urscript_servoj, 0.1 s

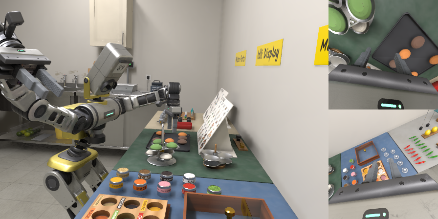R joints 158 69 -92 31 -99 96 -37, 352 -703 380, 83 -7 -56, -9 -100 0, 32. L joints 107 28 -84 96 -73 102 -76, 421 88 121, -1 0 -100, -56 83 0, 66. Torso joints 272. Base. Camera 720 -1134 441, -27 95 -17, 96 28 4
servoj([2.7642, 1.2113, -1.6097, 0.5423, -1.7290, 1.6736, -0.6374]) # right
rq_move(180) # right
servoj([1.8610, 0.4967, -1.4669, 1.6779, -1.2782, 1.7779, -1.3222]) # left
rq_move(102) # left
set_torso([0.272])
set_base([0.000, 0.000, 0.0000])

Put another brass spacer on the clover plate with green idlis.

servoj([2.7640, 1.2116, -1.6097, 0.5442, -1.7288, 1.6736, -0.6360]) # right
servoj([1.8609, 0.4965, -1.4673, 1.6771, -1.2785, 1.7777, -1.3228]) # left
set_base([0.000, 0.000, 0.0146])
